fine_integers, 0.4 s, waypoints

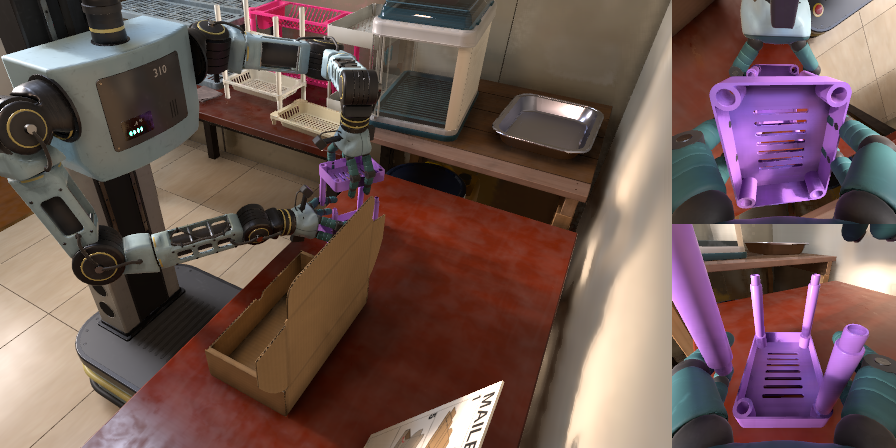R 443 213 660, 53 81 -25, 84 -55 2, 96, tips 19 -57 131, 19 56 131, -19 56 131, -19 -63 130. L 449 226 771, -9 7 -99, -83 54 11, 80, tips 18 47 131, 19 -50 130, -19 -51 131, -19 47 131. Base. Camera 868 -600 1352, -38 70 -61, 87 49 2
44259,21283,66031,-18483,-10182,-14538,9611,1853,-5670,13132,1857,5561,13117,-1857,5614,13108,-1857,-6345,12983,44936,22601,77124,14680,-27177,-1570,8049,1819,4675,13069,1857,-4994,13036,-1857,-5052,13113,-1857,4669,13129,0,0,0

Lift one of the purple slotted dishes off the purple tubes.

44273,21244,66457,-18469,-10200,-14582,11136,1853,-6393,13105,1857,6390,13089,-1857,6421,13088,-1857,-6431,13104,44464,21861,83651,14227,-27492,-1483,6561,1823,1165,12564,1857,657,11591,-1857,561,11779,-1857,-723,11588,-11,-10,2
